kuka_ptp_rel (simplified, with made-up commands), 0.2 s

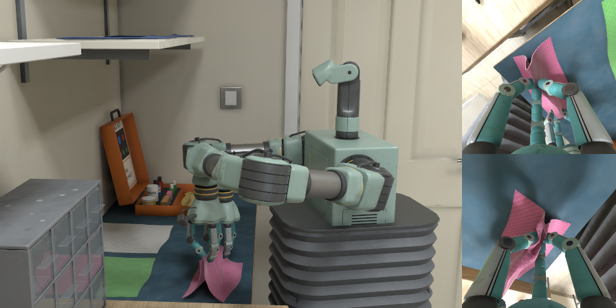R joints 87 13 -85 117 -130 117 82, 371 6 47, 1 0 -100, -96 29 -1, 3, tips 0 -9 147, 6 8 147, -7 7 147. L joints 106 37 -100 117 -110 102 31, 428 147 98, -1 1 -100, 96 -27 -1, 4, tips 0 7 146, 7 -9 147, -7 -9 147. Torso joints 313. Base. Camera 582 1488 643, -15 -97 -21, -99 16 0

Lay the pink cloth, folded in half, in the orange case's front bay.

R: PTP_REL {A1 1.40, A2 0.35, A3 0.74, A4 -0.82, A5 1.33, A6 0.53, A7 -1.33}
R: GRIP(0.0)
L: PTP_REL {A1 0.49, A2 0.15, A3 0.18, A4 0.08, A5 0.37, A6 0.38, A7 -0.26}
L: GRIP(0.0)
